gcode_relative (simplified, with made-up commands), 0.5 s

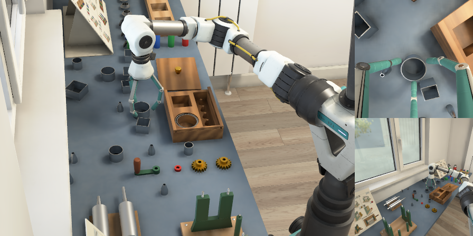R 410 -587 34, 0 0 -100, 0 100 0, 69, tips 0 -41 200, 35 20 200, -35 21 200. Base. Camera 1200 736 1287, -45 -62 -64, -83 56 3

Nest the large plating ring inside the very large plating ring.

G91 G1 X0.0 Y-0.2 Z2.5 A0.0 B0.0 C0.0 S41.4
M100 (thumb) 0.0 17.3 -3.9
M100 (index) -20.7 -11.9 -4.9
M100 (middle) 20.9 -11.8 -4.8
